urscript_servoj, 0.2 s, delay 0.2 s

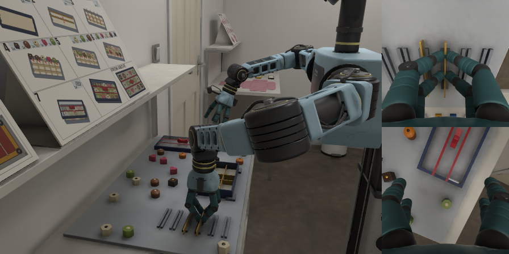R joints 105 86 -116 122 -101 56 -76, 462 -314 944, 38 18 -91, 42 -91 0, 112, tips 19 -66 131, 19 66 131, -19 66 131, -19 -66 131. L joints 88 60 -111 118 -102 70 -120, 398 229 853, 0 0 -100, -100 0 0, 0, tips 18 7 131, 19 -8 131, -19 -8 132, -19 7 131. Torso joints 711. Base. Camera 250 999 1364, 22 -92 -32, -97 -23 1
servoj([1.8371, 1.4969, -2.0265, 2.1279, -1.7573, 0.9716, -1.3323]) # right
rq_move(0) # right
set_thumb([0.019, -0.066, 0.131]) # right
set_index([0.019, 0.066, 0.131]) # right
set_middle([-0.019, 0.066, 0.131]) # right
set_ring([-0.019, -0.066, 0.131]) # right
servoj([1.5355, 1.0497, -1.9453, 2.0512, -1.7833, 1.2207, -2.0977]) # left
rq_move(255) # left
set_thumb([0.018, 0.007, 0.131]) # left
set_index([0.019, -0.008, 0.131]) # left
set_middle([-0.019, -0.008, 0.132]) # left
set_ring([-0.019, 0.007, 0.131]) # left
set_torso([0.711])
set_base([0.000, 0.000, 0.0000])

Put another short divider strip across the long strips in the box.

servoj([1.5879, 1.0328, -1.8845, 2.0889, -1.7144, 1.3055, -1.9266]) # left
set_thumb([0.018, -0.007, 0.123]) # left
set_index([0.019, 0.013, 0.118]) # left
set_middle([-0.019, 0.015, 0.118]) # left
set_ring([-0.019, -0.015, 0.118]) # left
set_base([0.000, 0.000, 0.0001])
